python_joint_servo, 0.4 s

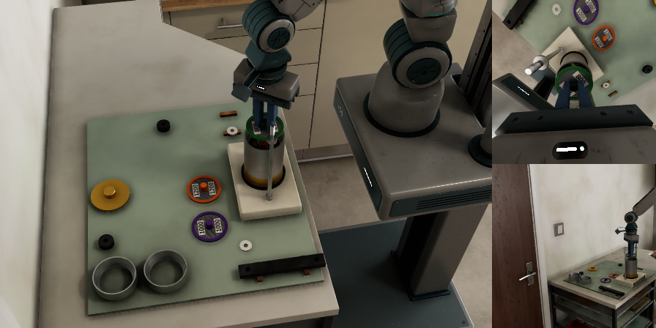R joints 7 2 21 131 -1 47 -39, 382 77 196, 0 0 -100, 80 -60 0, 13. Torso joints 610. Base. Camera 580 893 1059, -13 -63 -76, -98 19 0
arm.servo_j([0.131, 0.030, 0.371, 2.291, -0.014, 0.823, -0.680])
arm.gripper.move(0.013)
torso.move(0.610)
base.move(0.000, 0.000, 0.000)

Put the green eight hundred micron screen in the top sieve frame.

arm.servo_j([0.119, 0.099, 0.369, 2.332, -0.054, 0.718, -0.641])
arm.gripper.move(0.000)
